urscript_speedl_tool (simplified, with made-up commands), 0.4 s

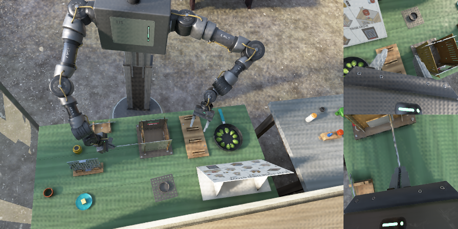R -206 1387 508, 49 87 9, 18 0 -98, 5. L 290 1203 581, -19 82 -54, -94 0 33, 70. Base. Camera 1460, 10 87 47, 99 -11 0

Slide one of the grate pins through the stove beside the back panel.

right: speedl(in_tool([0.019, 0.000, 0.012, 0.00, 0.01, -0.03]), a=5)
right: rq_move(255)
left: speedl(in_tool([0.000, 0.000, 0.000, 0.00, 0.00, 0.00]), a=5)
left: rq_move(92)
set_base([0.000, 0.000, 0.000])
